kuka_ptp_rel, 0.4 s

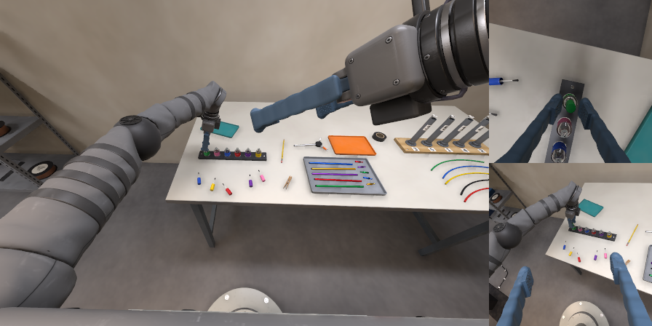R joints 100 41 -43 142 -124 117 37, 352 -74 467, 56 46 -69, 51 -85 -16, 124. L joints 82 6 -94 33 -138 108 86, 708 194 71, -1 27 -96, 100 3 0, 26. Camera 99 2 625, 67 1 -74, 2 -100 0

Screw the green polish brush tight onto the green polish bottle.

L: PTP_REL {A1 0.01, A2 0.03, A3 -0.01, A4 0.05, A5 0.01, A6 0.00, A7 0.02}
L: GRIP(0.4)
